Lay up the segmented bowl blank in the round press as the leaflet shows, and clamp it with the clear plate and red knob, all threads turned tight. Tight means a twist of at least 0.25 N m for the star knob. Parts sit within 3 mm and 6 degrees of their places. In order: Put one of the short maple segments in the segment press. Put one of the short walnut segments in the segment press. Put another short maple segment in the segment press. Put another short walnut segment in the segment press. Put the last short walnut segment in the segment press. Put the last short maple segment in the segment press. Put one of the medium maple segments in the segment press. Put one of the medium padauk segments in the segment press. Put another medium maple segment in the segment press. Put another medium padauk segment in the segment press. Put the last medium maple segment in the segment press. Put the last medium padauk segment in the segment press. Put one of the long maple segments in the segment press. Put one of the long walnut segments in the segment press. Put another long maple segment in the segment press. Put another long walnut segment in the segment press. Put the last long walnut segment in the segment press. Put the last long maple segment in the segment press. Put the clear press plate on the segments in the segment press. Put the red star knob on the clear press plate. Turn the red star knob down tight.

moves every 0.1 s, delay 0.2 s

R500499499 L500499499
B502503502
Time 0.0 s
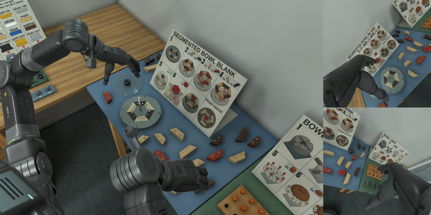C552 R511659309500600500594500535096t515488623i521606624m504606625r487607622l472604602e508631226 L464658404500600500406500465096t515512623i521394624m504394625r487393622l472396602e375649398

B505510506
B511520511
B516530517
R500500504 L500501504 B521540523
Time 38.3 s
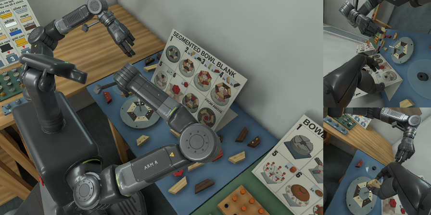C552 R464684412505599510461493592010t515529624i515564625m506545563r490542556l478542551e525641327 L464680469548588506462515591042t515482624i524426625m506424625r490460566l479461560e367673479

R515482498500506515500 L505487478502506485500
R515482498500505516500 L506487478503505484500
R515482498500505516500 L506487478503505484500
R515482498499505516500 L505487479503506485500
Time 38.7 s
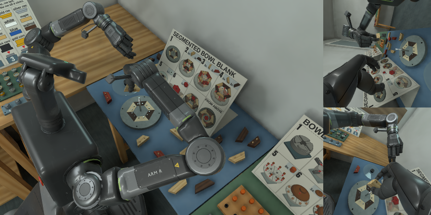C552 R470676412481598510473485595010t515529624i515564625m506545563r490542556l478542551e529647321 L467674459569573503475519595044t515483624i524424625m506423625r490460566l479461560e363674478

R514481499499506516500 L505487478503506484500
R514482499500506515500 L506488479503506485500
R514481499500505515500 L506488479503506485500
R515482498500505516500 L507488478502506484500e500501500
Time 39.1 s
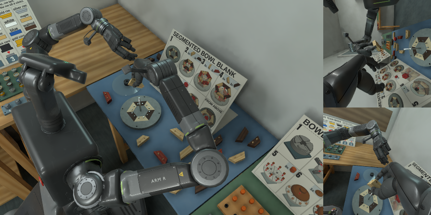C552 R475668412460591511484482597010t515529624i515564625m506545563r490542556l478542551e531653317 L471668450583555501487518597044t515483624i524424625m506423625r490460566l479461560e360676477

R514482497500505516500e502507491 L507488478503506484500
R514482497499505516500 L506489479503506485500
R513481497500505516500 L506488478503506485500
R513484497500505515500 L506488479503506485500
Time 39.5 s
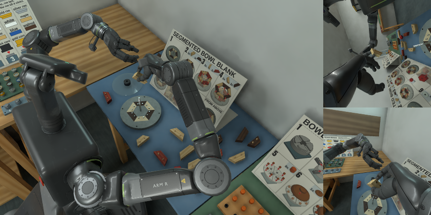C552 R480660412441579514496480598010t515529624i515564625m506545563r490542556l478542551e533657313 L474663442593535495499515599044t515483624i524424625m506423625r490460566l479461560e360676477

R514484497499506515500 L507488479503506484500
R513483497499505516500 L507489478503506484500e516515504
R513483498500505516500 L507488478503506485500
R513483498500505516500t504524492r500501500 L507487478503506485500e524522503
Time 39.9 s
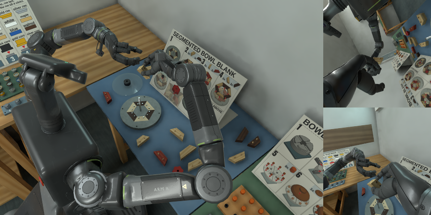C552 R486653411426565518508482598010t515529624i515564625m506545563r490542556l478542551e534660310 L477658433598514488511510599044t515483624i524424625m506423625r490460566l479461560e364679478

R512481498500506515500 L507485479503506484500
R511483497500506515500 L506487479502506484500e529526501
R511485498500505515500 L506489480502505486500e530526500
R510486498499504513500 L506490483503505488500e530525498
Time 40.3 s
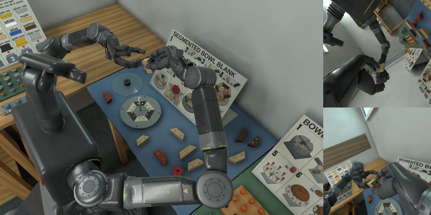C552 R491645411415546524520485597010t516529624i515564625m506545563r490543556l478542551e534663307 L480651424598493480521501598044t515483624i524424625m506423625r490460566l479461560e373687479

R508486498500503511500 L504491486502504489500
R505490498500503509500 L503494488501503491500e521517496
R503493498500502506500 L502496491501502494500
R502495498500501504500 L501496494501502496500e513510497
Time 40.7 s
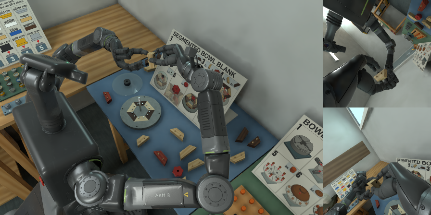C552 R495639411409530529527490596010t516529624i515564625m506545563r490543556l478542551e534665305 L483647418594477473526495596044t515483624i524424625m506423625r490460566l479461560e385697479

L500498497
hold
hold
hold
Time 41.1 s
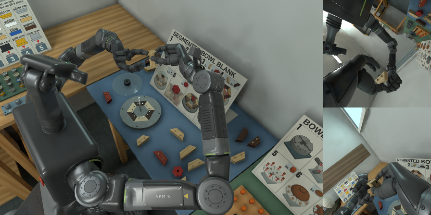C552 R496638411408526530529492595010t516529624i515564625m506545563r490543556l478542551e534666304 L483647416592473471528492596044t515483624i524424625m506423625r490460566l479461560e390701478

hold
hold
L499498498
R498499499
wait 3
